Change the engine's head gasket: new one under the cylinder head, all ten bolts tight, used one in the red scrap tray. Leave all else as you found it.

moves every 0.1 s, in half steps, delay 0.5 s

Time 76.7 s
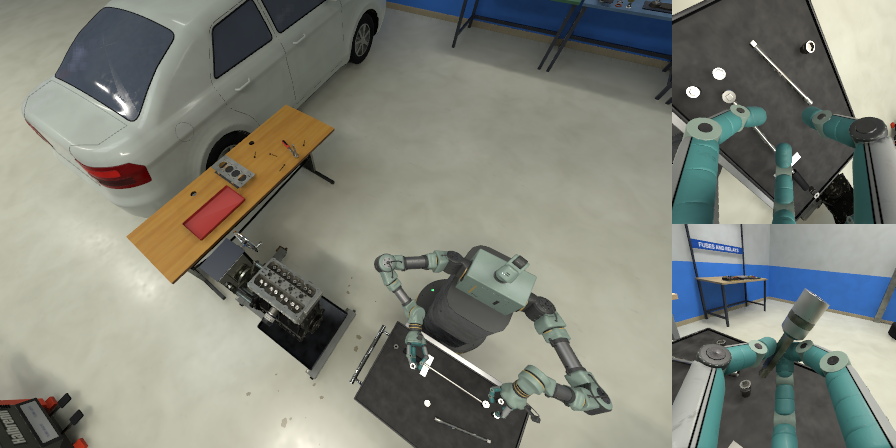C559 R557860272488500401410543511003t500484645i504504646m495504646e532836388 L634855233471586458451449430040t500528646i524486646m476486647e713833243

hold
hold
hold
hold
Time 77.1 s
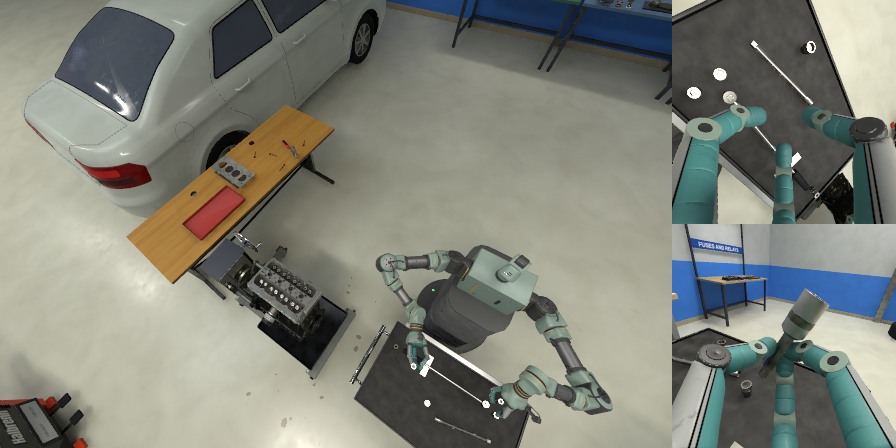C559 R555861271487500401411543512003t500484645i504504646m495504646e532837388 L632856233471586459450450430040t500528646i524486646m476486647e712834243

R500492502 L500492502
R502478502e500482498 L502478504e496484498
R504458504e500464498 L504458504e496466498
R504440502e500446496 L502442502e496450498
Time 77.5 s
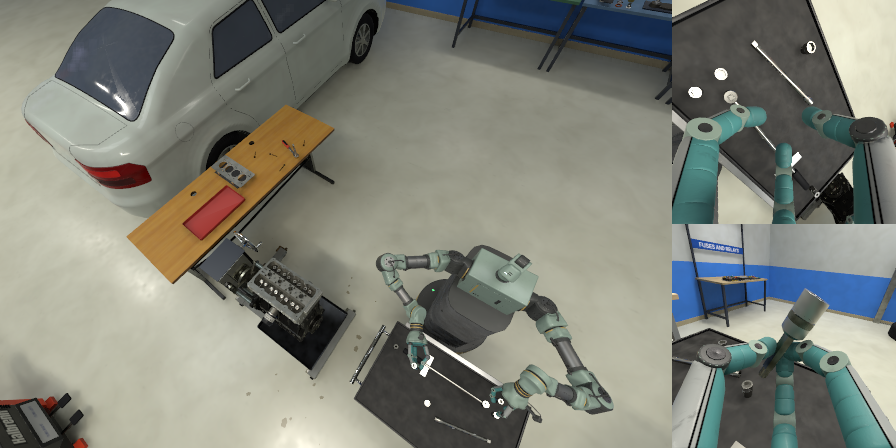C559 R556861272487500401410543511003t500484645i504504646m495504646e532837388 L633855233471586458450449430040t500528646i524486646m476486647e713833243

R504434502e502442496 L502436502e496444500
R502438502e502444498 L502440502e496448500
R502448502e500452496 L502448502e496456498
R500466502e497466494 L502466502e498470496
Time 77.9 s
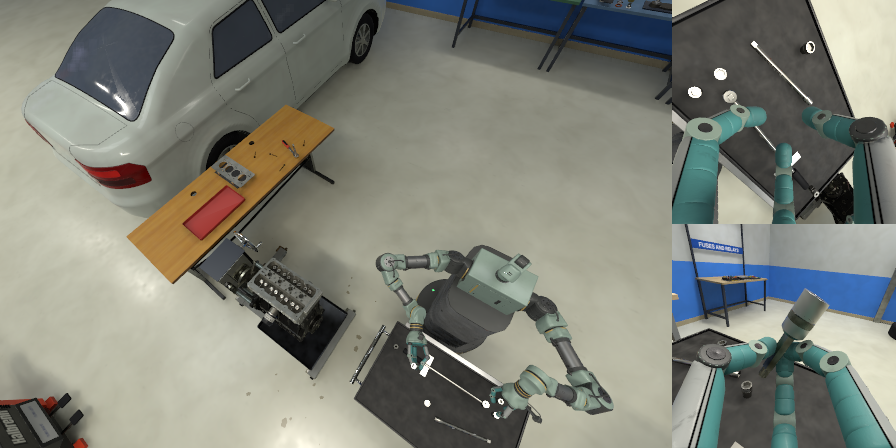C559 R556859271487500401410543512003t500484645i504504646m495504646e532836388 L633854233471586459450449430040t500528646i524486646m476486647e713833243

hold
hold
hold
R502496502
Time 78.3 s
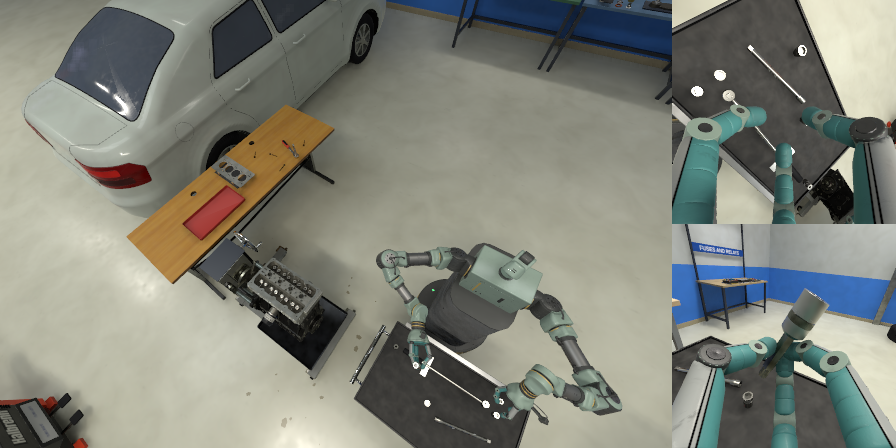C559 R556849271487500401410543511003t500484645i504504646m495504646e532826388 L633843233471586458450449430040t500528646i524486646m476486647e713823243

hold
Lm501501500
L487518509508500495500t500495500i496502500m504503500
L464550522519500488500m504503500
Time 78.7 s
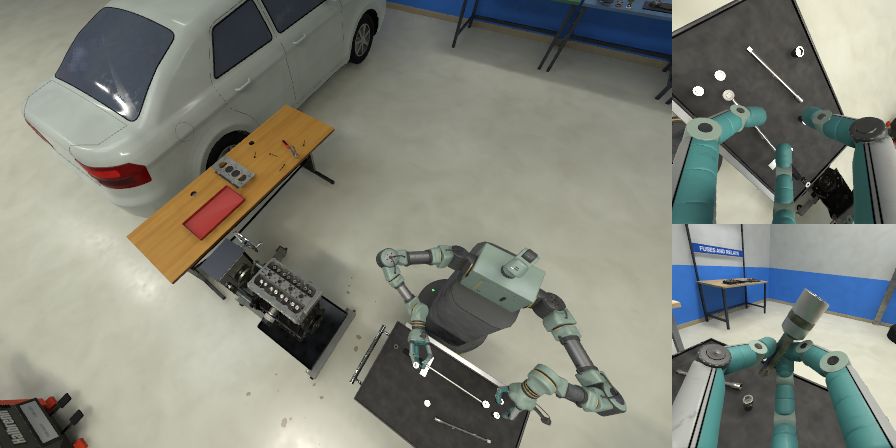C559 R556846271487500401410543511003t500484645i504504646m495504646e532822388 L633841233471586459450449430040t500528646i524486646m476486647e713819243

L443582532530500479500t500495500i496502500m504503500
L432594539534500476500t500496500i496502500m504502500
L432596539536500474500t500497499i496503499m505503498
L434596539536498476500t500488495i485509493m516509492
L436596539536498476500t500497499i496503498m505503498
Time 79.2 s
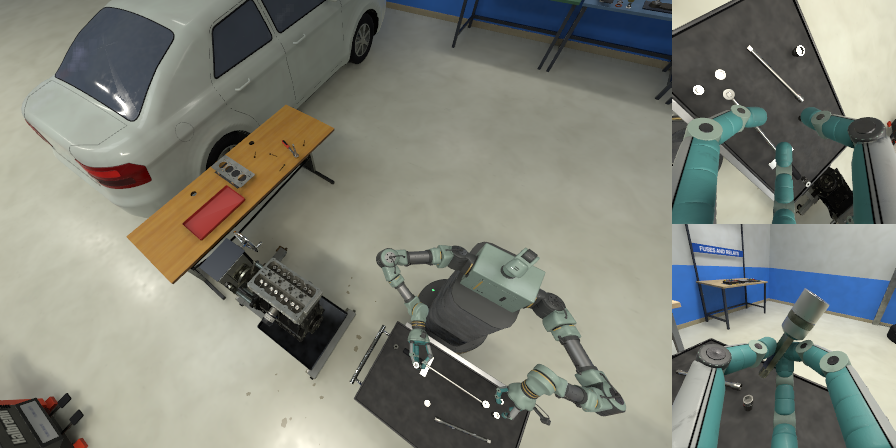C559 R556846272487500401410543511003t500484645i504504646m495504646e532822388 L632842234472587460450451429036t500526646i523487646m478487647e712819243

L433596537536500476500t500492497i491505495m510505495
L433598537536500476500t500506503i507496504m492495504
L433598537536500476500
L433598537534500476500
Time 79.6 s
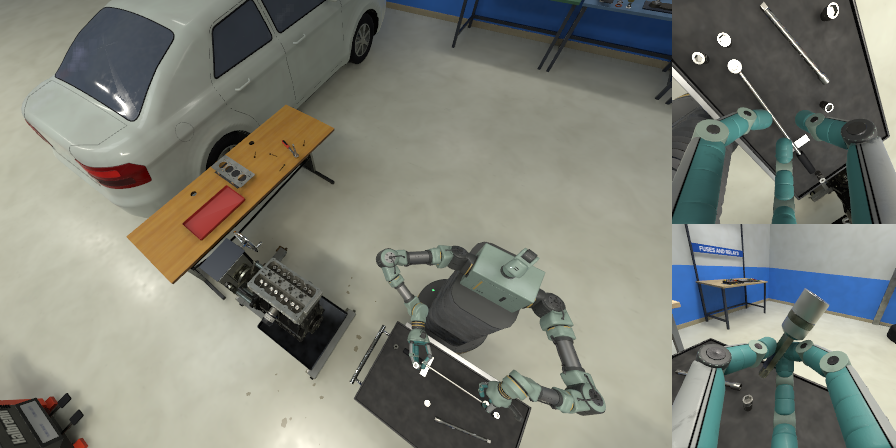C559 R556846271487500401410543512003t500484645i504504646m495504646e532822388 L620861241487598482444478420019t500518645i515491645m486492644e694824243

L434596539534500478500m496498502
L439590536532500479500
L447578532528498481500
L455568527524498483500
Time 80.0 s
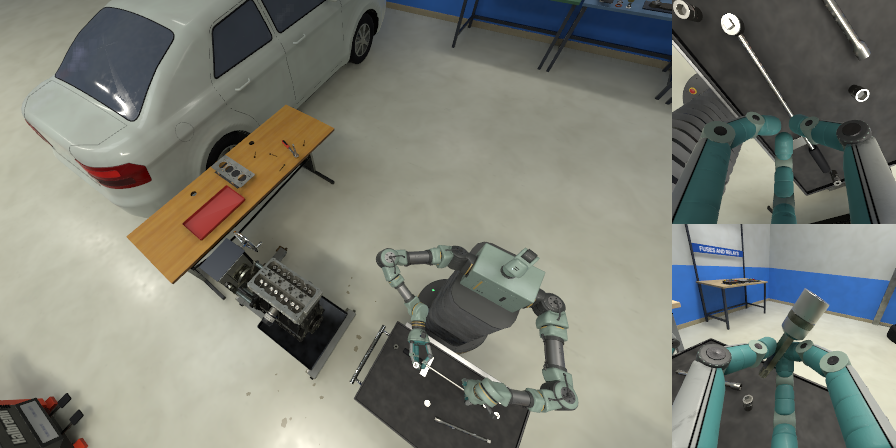C559 R556846272487500401410543512003t500484645i504504646m495504646e532822388 L609876247501600501443501418014t500516645i513493644m489493644e681829245

L468552519517498488500
L483530514510500495500
hold
hold
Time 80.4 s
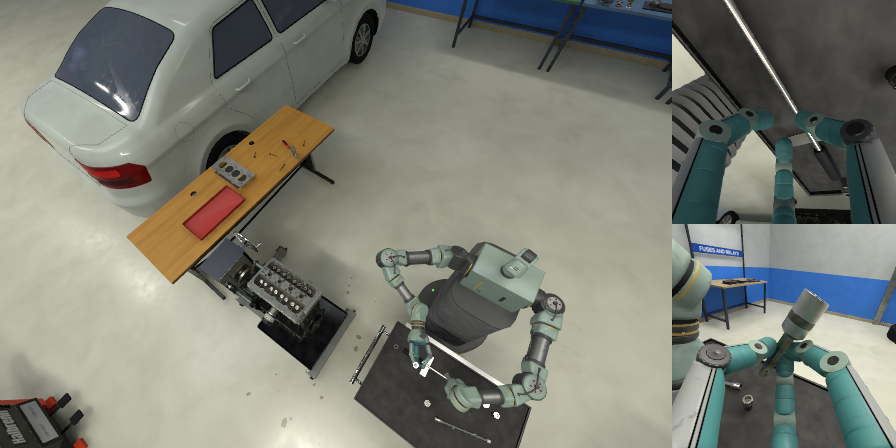C559 R556846272487500401410543512003t500484645i504504646m495504646e532822388 L598893254515597521445526421025t500521647i518490646m483490647e662840253

hold
hold
hold
hold
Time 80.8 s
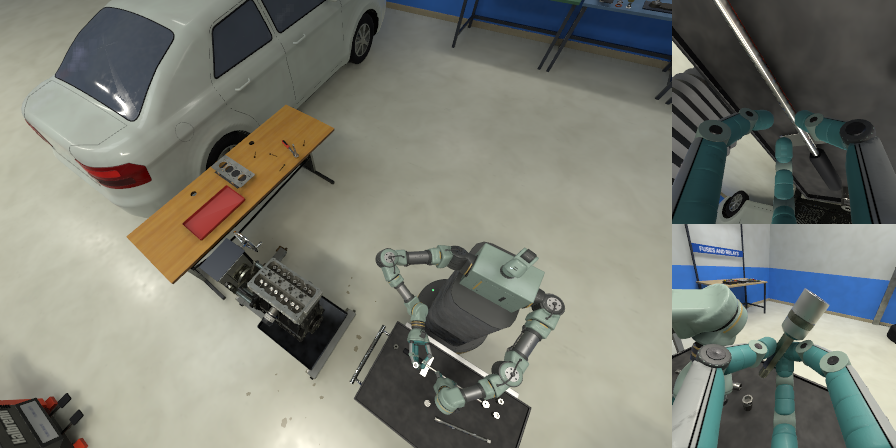C559 R556846272487500401410543511003t500484645i504504646m495504646e532822388 L592902258522593531448538424025t500521647i518490646m482490647e647846264

L506496503
L508496503
L508496503
hold
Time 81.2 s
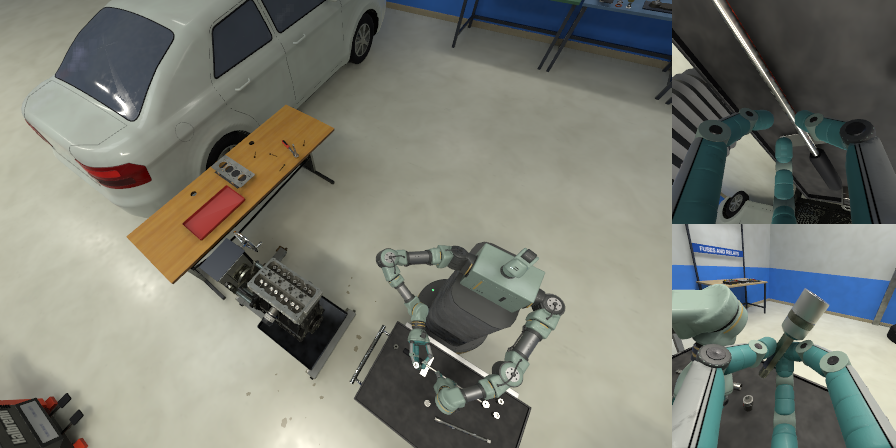C559 R556846272487500401410543511003t500484645i504504646m495504646e532822388 L592902258521593531447537424025t500521647i518490646m482490647e647846264

hold
hold
L511518511
L518540520
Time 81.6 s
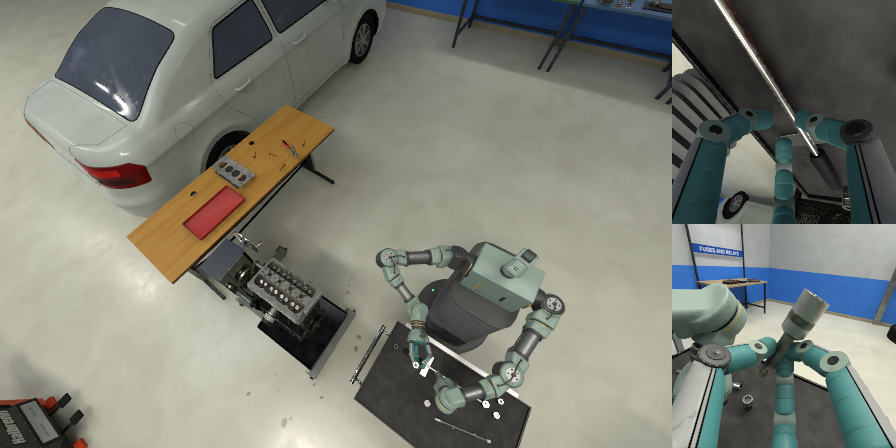C559 R556846272487500401410543511003t500484645i504504646m495504646e532822388 L593902258521593531447537424025t500521647i518490646m482490647e647846264

L523558526
L523560526502502502500
L518548520
L514534515
L509520511
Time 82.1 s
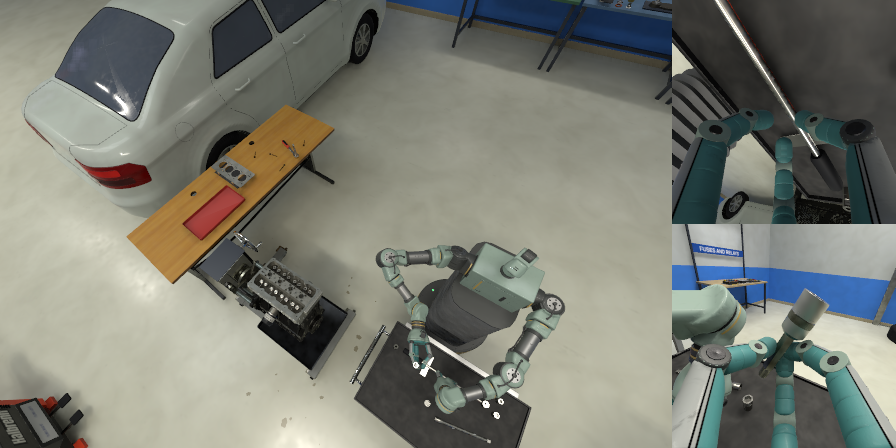C559 R556846272487500401410543511003t500484645i504504646m495504646e532822388 L593903258521593530448537423025t500521647i518490646m482490647e648847263

L507516509
L507510507
hold
hold
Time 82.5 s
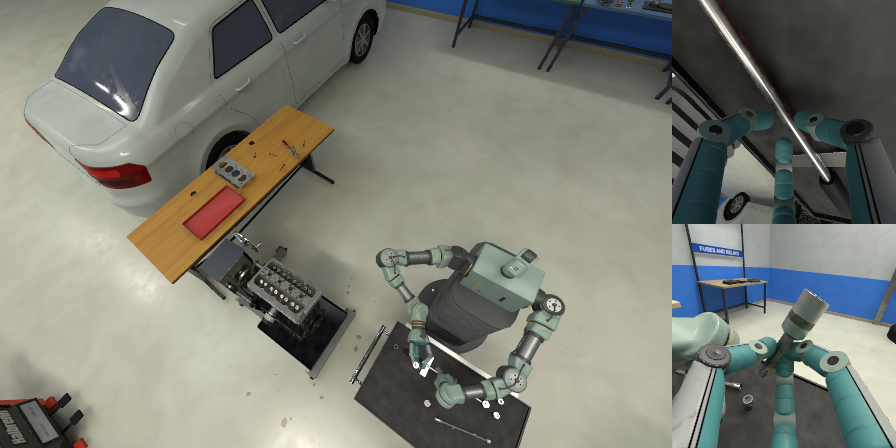C559 R556846271487500401410543511003t500484645i504504646m495504646e532822388 L596914262521593531447538424025t500521647i518490646m482490647e653855260

hold
Lt500496500i496502500m504503500
hold
Lt500499501i496502500m505503500
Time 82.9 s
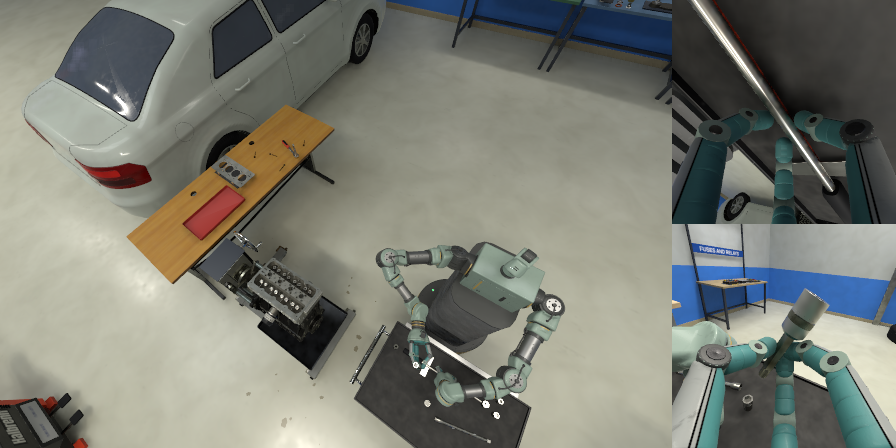C559 R556846272487500401410543511003t500484645i504504646m495504646e532822388 L597916264521593531447538424025t500520646i518490646m482490647e654857259

Lt500502500i496503500m503501500
L504500502i496503500m500500499
Li495503500
Li495503500
Li495504499
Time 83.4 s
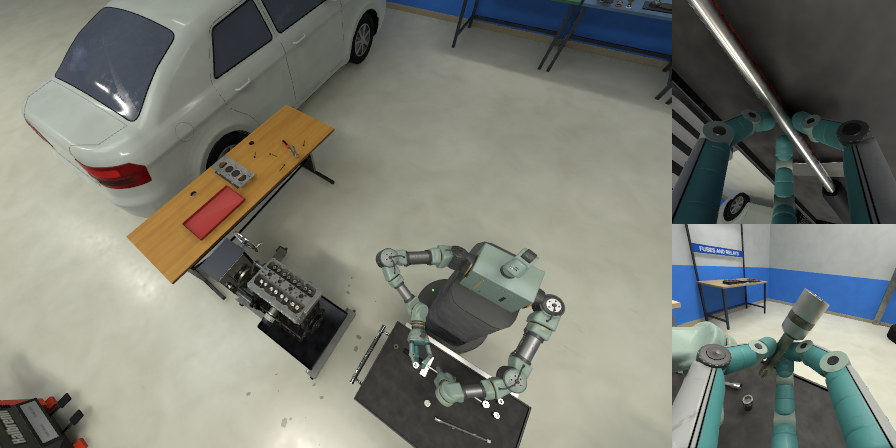C559 R556846272487500401410543511003t500484645i504504646m495504646e532822388 L597916264521593531447537424019t500518646i515491647m485492647e654857259

Li494505499
Li494505499
Lt500496499i491507494m507504497
Lt500483491i476516480m522513485
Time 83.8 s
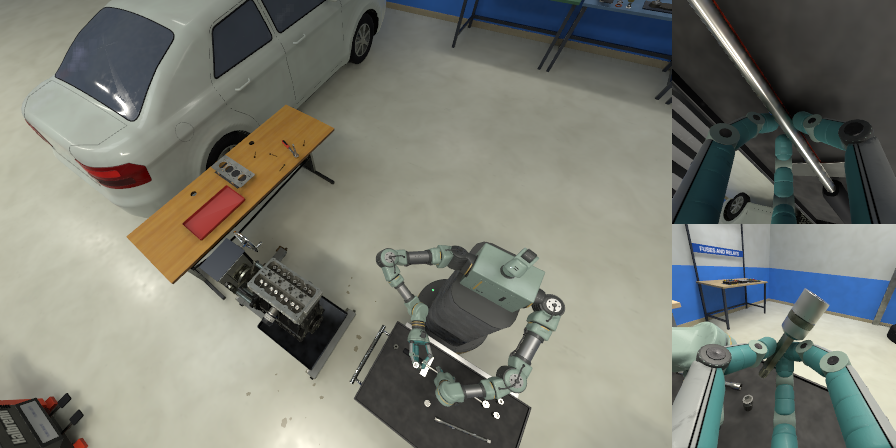C559 R556846272487500401410543511003t500484645i504504646m495504646e532822388 L597916264521593531447538424017t500518646i511492648m486491646e654857259

Lt500472483i466522465m533520472
Lt500469480i468524464m531520471
Lt500470480i469523465m530519471
Li469523466
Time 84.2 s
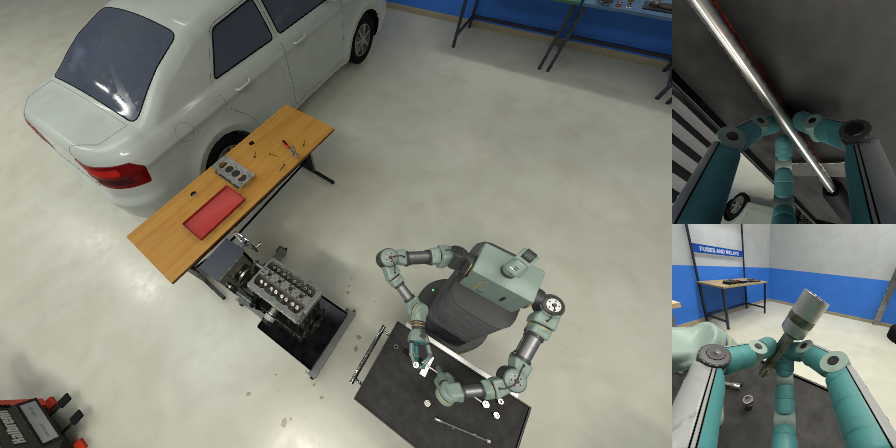C559 R556846272487500401410543511003t500484645i504504646m495504646e532822388 L597916264521593531447538424013t500518646i507493648m487492646e654857259

hold
hold
hold
hold
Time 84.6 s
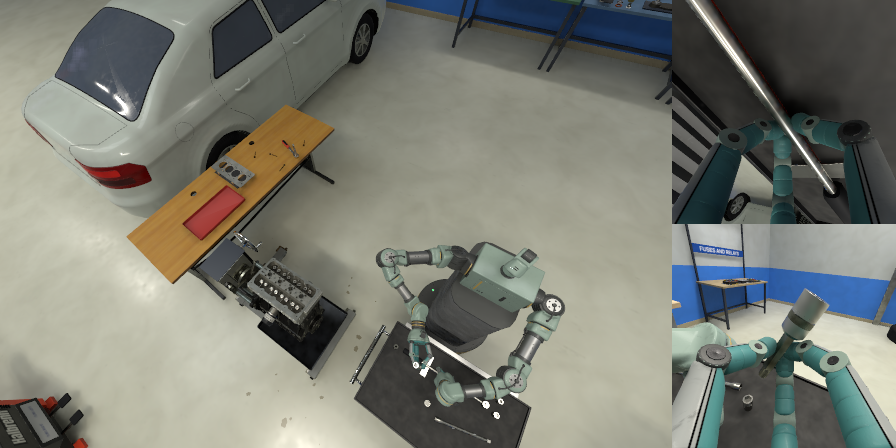C559 R556846272487500401410543511003t500484645i504504646m495504646e532822388 L597917264521593531447538424005t500516645i503494645m493494643e654857260

L504496500
Li470524466
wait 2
L504494500487498507500
L504492500476498517500
L506486501468498523500t500470479i471524467
L506482503469498527500t500471481i468523464
L507476505469498529500
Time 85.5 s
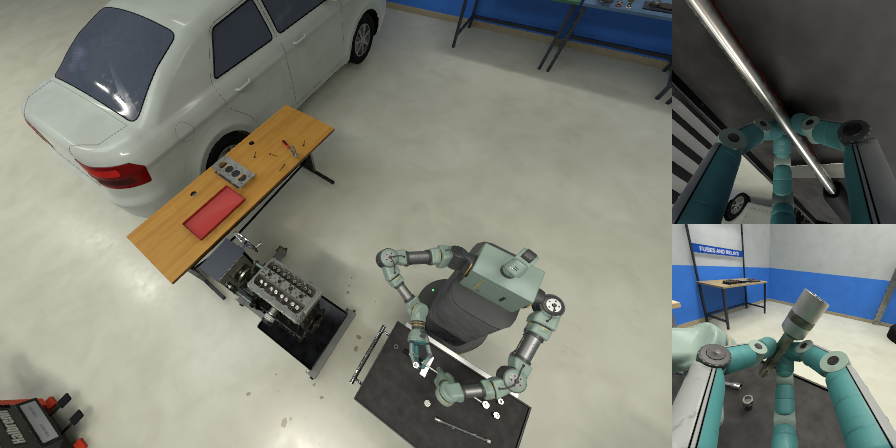C559 R556846272487500401410543511003t500484645i504504646m495504646e532822388 L597917264521593531446538424005t500516645i503494645m493494643e654857259

L505476506469496531500
L505476506469496531500
L504476504469496529500t500470480
L504476504469496529500
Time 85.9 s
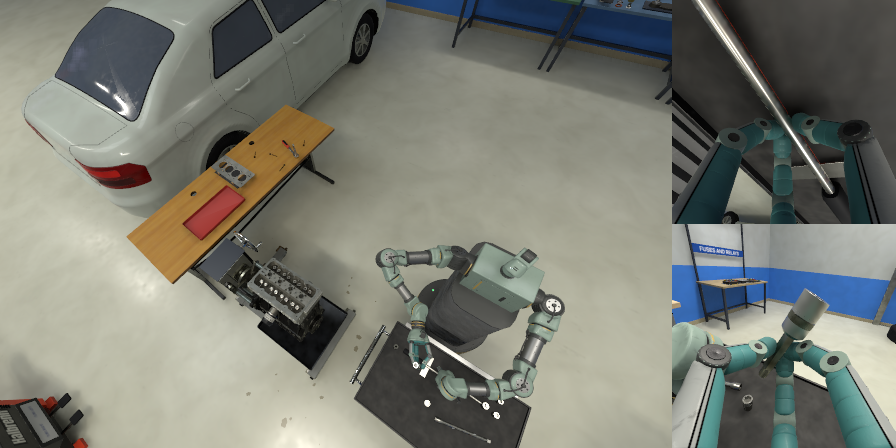C559 R556846271487500401410543511003t500484645i504504646m495504646e532822388 L597916263510598516444519419005t500516645i503495645m493494642e662857254

L504480502469496527500
L504484502469494527500e525520493
L504486504467494528500e520522496
L504486504467494530500
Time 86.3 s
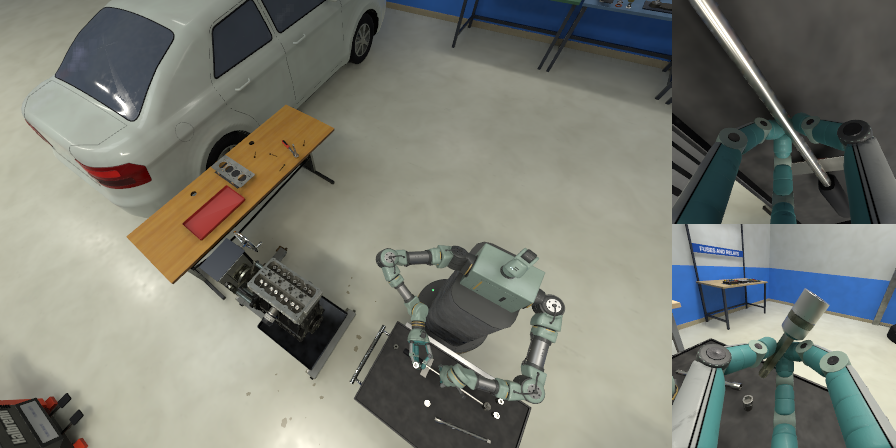C559 R556846272487500401410543511003t500484645i504504646m495504646e532822388 L597914263494600500444497417005t500517645i503495645m493495642e669858250

L504488504467494528500
L504490504467494528500
L502492502467494528500
L502492502467494528500
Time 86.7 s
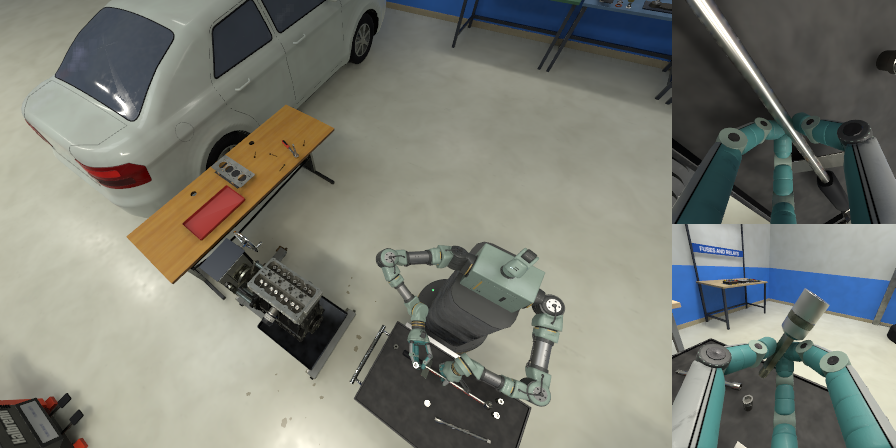C559 R556846271487500401410543511003t500484645i504504646m495504646e532822388 L597911263476595479450469419005t500517645i503495645m494495642e675860248

L504494502466494526500
L504496504466494526500
L502498502464494526500
L502500502464492526500
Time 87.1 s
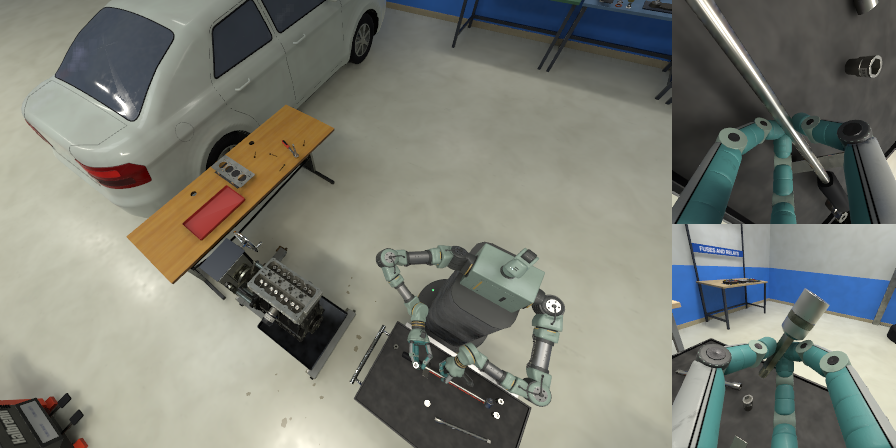C559 R556846272487500401410543511003t500484645i504504646m495504646e532822388 L596910262464585462458449425005t500517645i503495645m494495642e677862248

L502500502464492524500
L502502502464492524500
L502502502464494522500
L500508502462494520500
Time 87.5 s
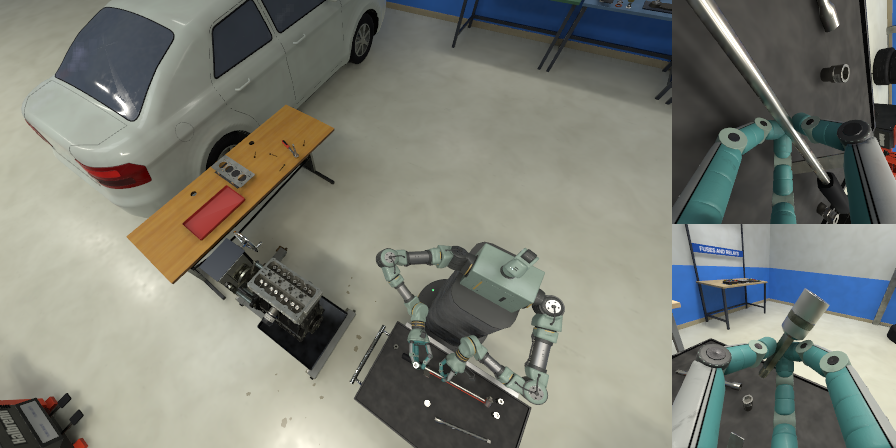C559 R556846272487500401410543511003t500484645i504504646m495504646e532822388 L596910262454570445470429436005t500517645i503495645m494495642e677867249

L502512500461494516500
L502510500471494511500
L502506502m529518472
hold
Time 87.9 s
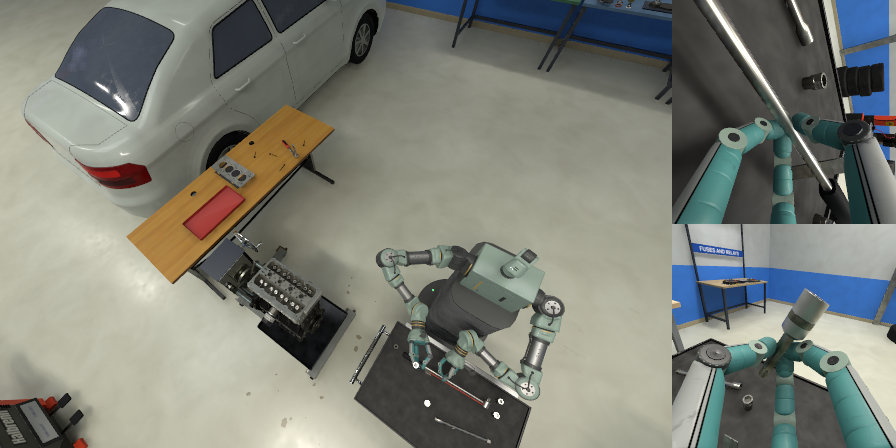C559 R556846271487500401410543511003t500484645i504504646m495504646e532822388 L596910261448549430484414451005t500517645i503495645m494494642e676876253

hold
L506504503498504502500t500471482i470520469m527516476
L509504509496506502500t500477487i475517477m522513483
L514504515504510496500t500482491i481514485m515509490
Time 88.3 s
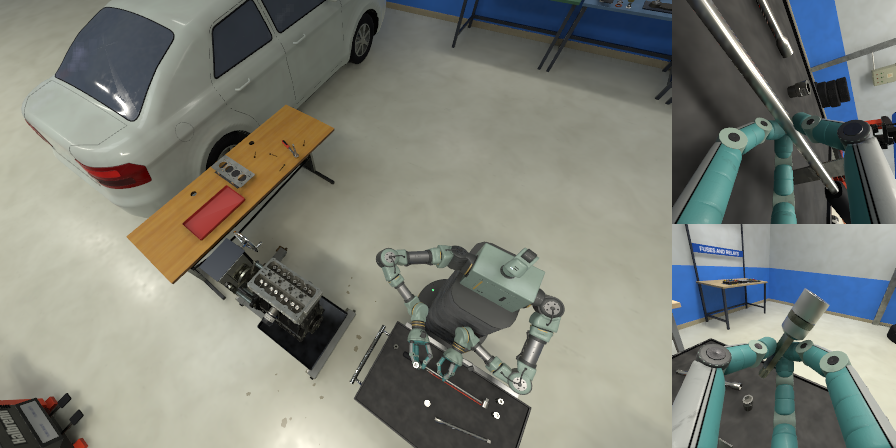C559 R556846272487500401410543511003t500484645i504504646m495504646e532822388 L595911261447529420493405470004t500517645i502495644m493495642e674884257

L514502515515510486500t500485493i485512488m512507493
L513500513526512477500t500487494i487510490m509506494
L511500511530510475500t500489495i489510491m508505495
L511502511531510473500t500490495i490509492m506504496
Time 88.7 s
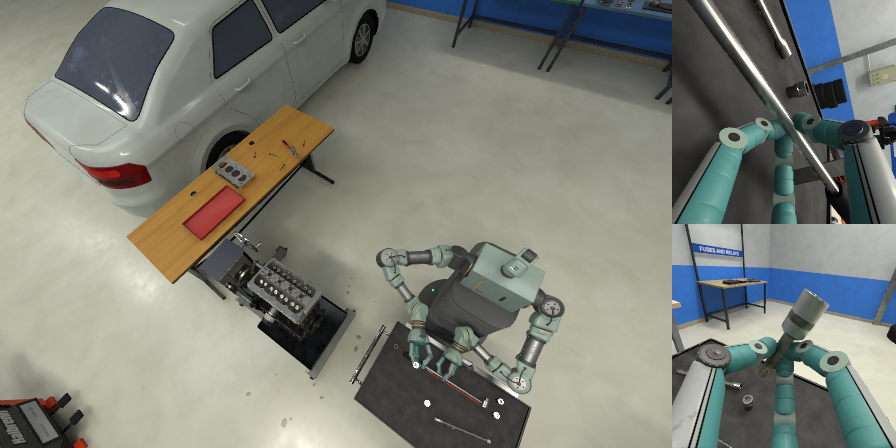C559 R556846272487500401410543511003t500484645i504504646m495504646e532822388 L596911262446527420494404471005t500517646i502496644m493496642e674885258

L509504511533510472500t500490496i492508494m506503497e501444476
L509504509533510470500t500490496i492507494m505502497
L509502507533508470500t500490496i493506495m505502498
L507502505535508468500t500491496m504502498
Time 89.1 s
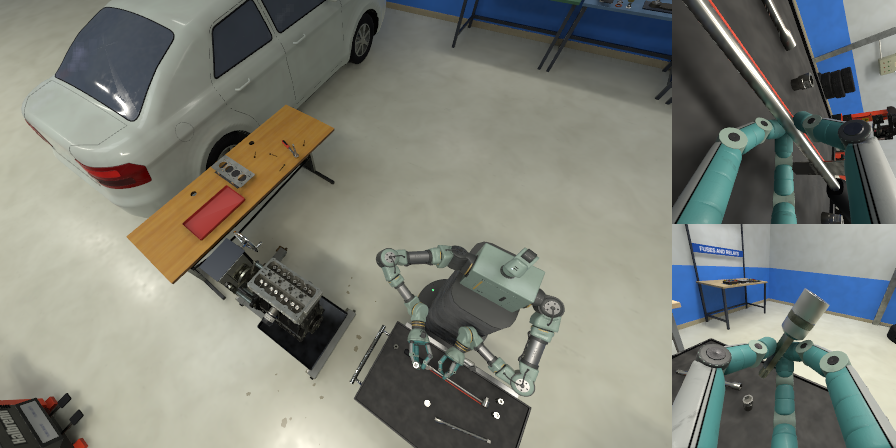C559 R556846272487500401410543511003t500484645i504504646m495504646e532822388 L597912264444537426486407465007t500519646i503495645m492495643e676882256

L507506505535506468500t500491497i494507495
L507506505537506466500t500494498i497505497m501500499
L507508505537506466500
L505510506536506464500m502501499
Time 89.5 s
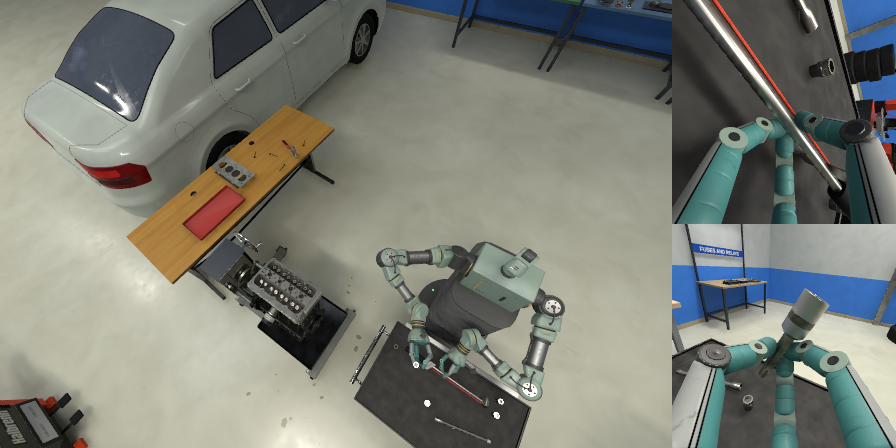C559 R556846272487500401410543511003t500484645i504504646m495504646e532822388 L598912265447557437470418451007t500520646i503496645m492495643e676874252

L504512504536506464500t500493498i495507496m503502499
L504514502536504464500t500495499i497506497m502502499
L504516500536504464500t500495500i496508496
L500508500537504466500i495505496m504502498
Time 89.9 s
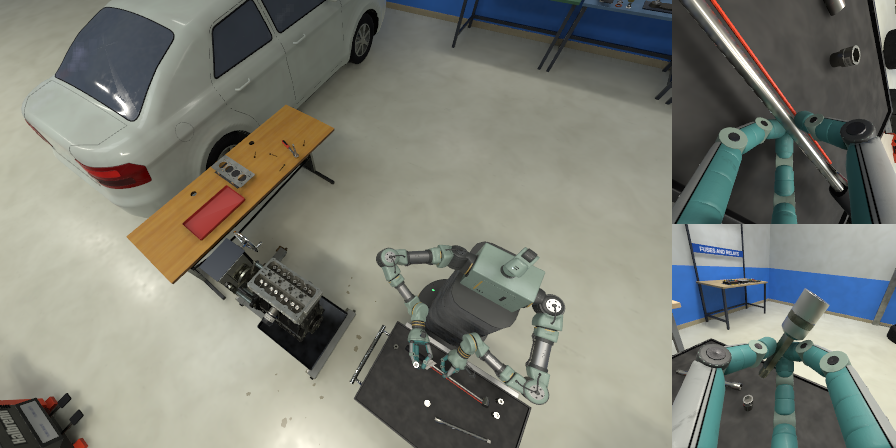C559 R556846272487500401410543511003t500484645i504504646m495504646e532822388 L599911267457576451455435439009t500520646i503495645m491495644e676865249

L505510506536504464500t500496499i495504496m505502498
L505518508538502464500i495502497
L505522508538502462500
L505524510538502462500
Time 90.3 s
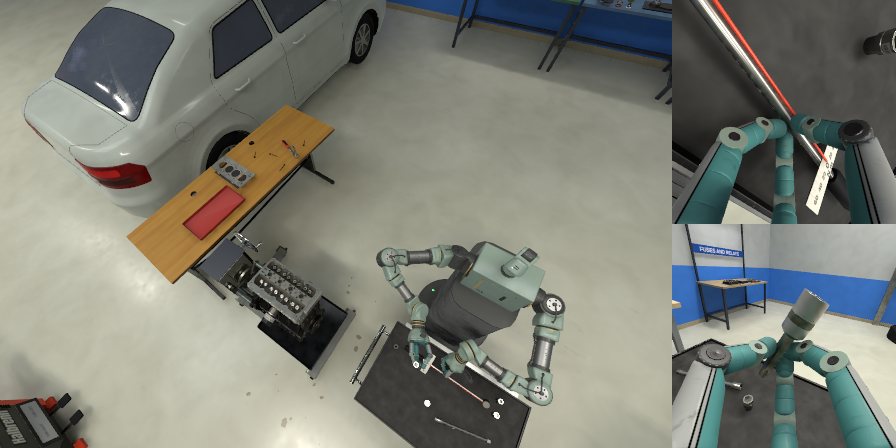C559 R556846272487500401410543511003t500484645i504504646m495504646e532822388 L600912267474592470442460429004t500515644i503498644m490495644e674856248

L507526511538502462500
L507530513538502462500t500498501
L507532511536502464500m504501498
L504528504528500475500
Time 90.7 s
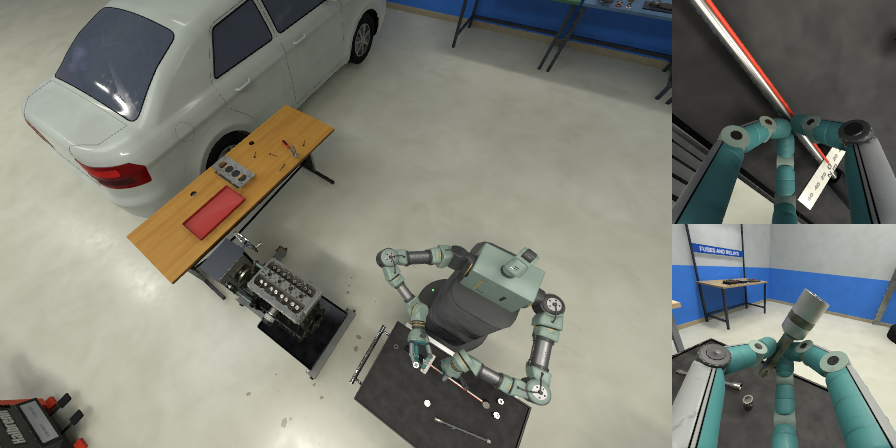C559 R556846272487500401410543511003t500484645i504504646m495504646e532822388 L599912267490598486436483425003t500516644i503501643m491496644e671853248

L507528505517500486500
hold
Lt500509507
hold
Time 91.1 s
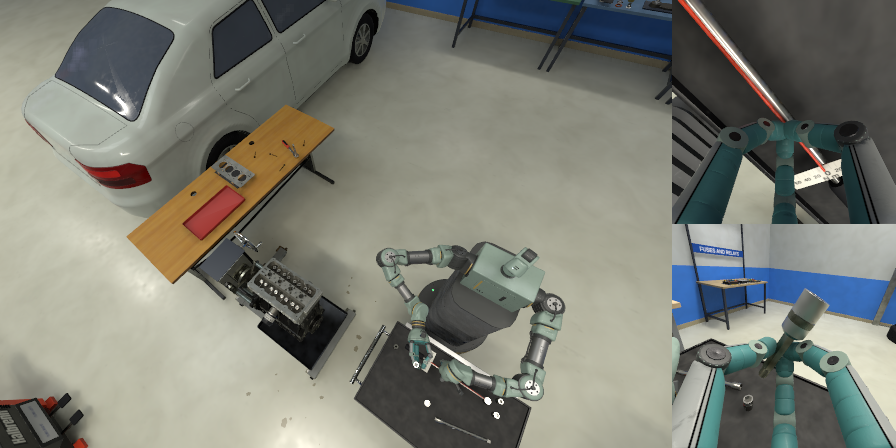C559 R556846272487500401410543511003t500484645i504504646m495504646e532822388 L600912268513599508435515425000t500507639i501497643m490495644e662850253

L507520505t500507506i497506498m505503498
L506514503t500502502i499502499m502501499
L506508503t500501500i501500500m499500500
L506496503t500502500i502500499m498499499
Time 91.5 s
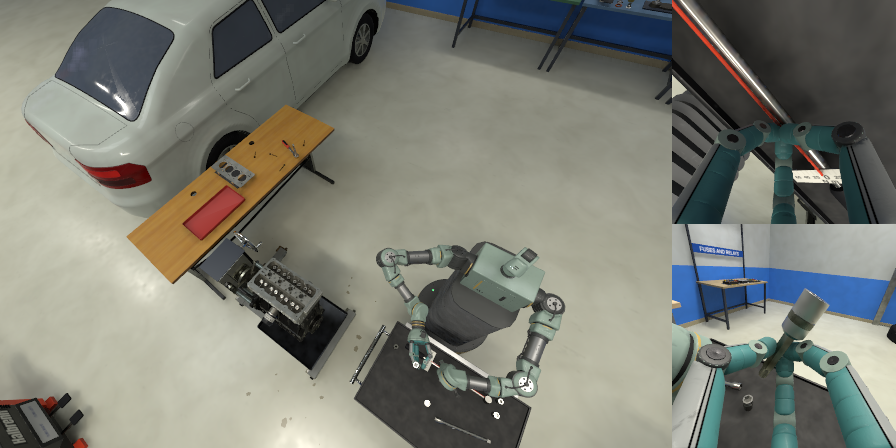C559 R556846272487500401410543511003t500484645i504504646m495504646e532822388 L600913268518597514436523426000t500503636i501493644m489493645e659850255

L506486503t500505501i503500499m497499499
L506472503t500506502i504500500m496499500
L504460504500500500500t500522508i521492501m489494501
L504452504t500525509i523492502m487493501
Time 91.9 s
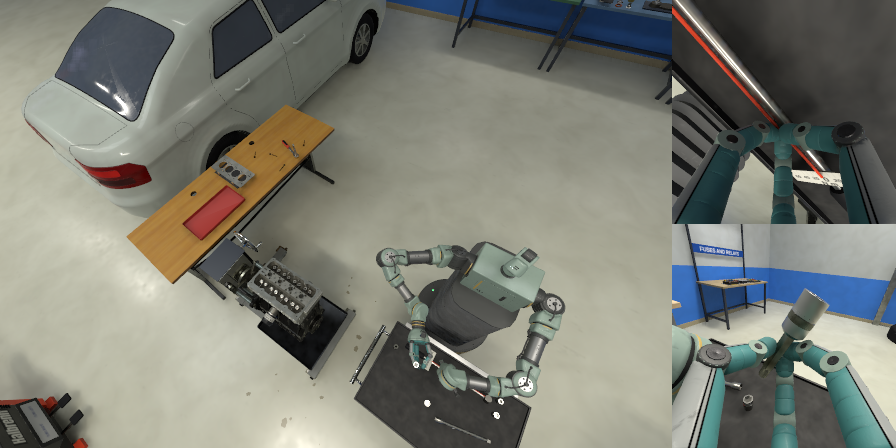C559 R556846272487500401410543511003t500484645i504504646m495504646e532822388 L600913269519597515436524427002t500502635i502490645m488492646e659851255

L504454502500498500500t500521507i519494502m489494501
L515464490498486500500t500508503i510498501
L530476479496470500500t500502502
L541486470494458501500
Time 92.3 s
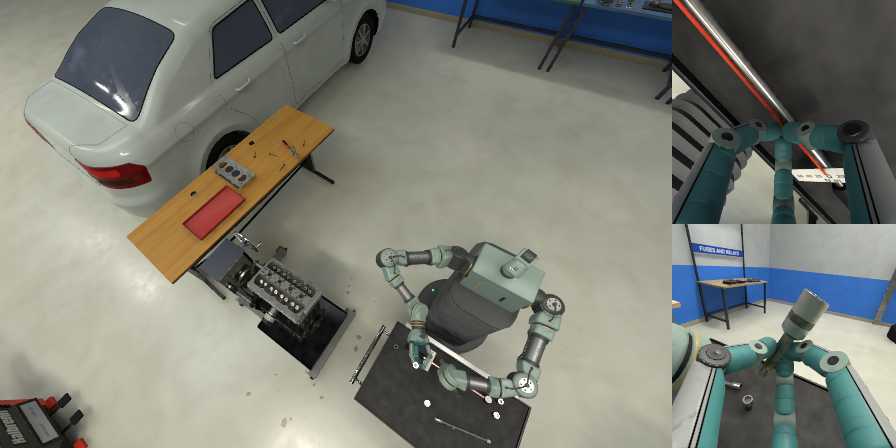C559 R556846271487500401410543511003t500484645i504504646m495504646e532822388 L601911269519597515436524427009t500509637i505490644m485491645e660850254

L543488467492454501500
L543488469492454501500t500501500
L543488469492454501500
L543488469492454501500
